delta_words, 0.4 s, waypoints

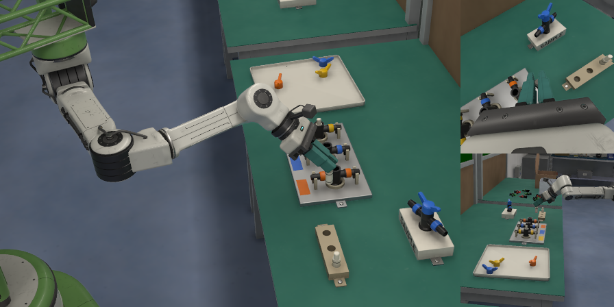R 156 955 1219, 71 66 -25, -33 0 -94, 10. Base. Camera 1886, -5 60 80, 100 8 0

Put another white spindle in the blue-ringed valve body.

R right 12 down 3 away 140 ccw 10 close 5 B500500500
